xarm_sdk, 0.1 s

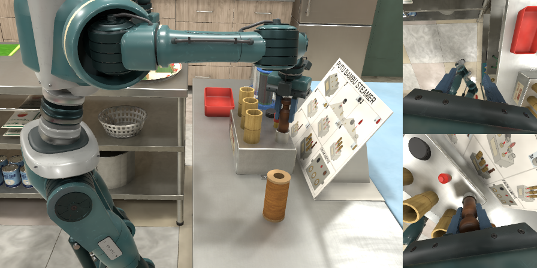R 545 -162 170, 0 -1 -100, 57 -82 1, 29. L 303 330 256, 0 0 -100, 76 -65 0, 61. Base. Camera -168 -1010 676, 41 78 -47, 89 -45 3
right.set_servo_cartesian([544.8, -162.4, 170.0, 179.6, 0.1, 34.4])
right.set_gripper_position(225)
left.set_servo_cartesian([303.1, 330.4, 256.2, 179.8, -0.1, 49.3])
left.set_gripper_position(472)
base.move(0.0, 0.0, 0.0)

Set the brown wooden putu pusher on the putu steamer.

right.set_servo_cartesian([544.7, -162.4, 158.1, 179.5, 0.0, 34.5])
right.set_gripper_position(125)
left.set_servo_cartesian([303.0, 330.4, 256.2, 179.8, -0.1, 49.3])
base.move(-0.1, -0.1, 0.0)
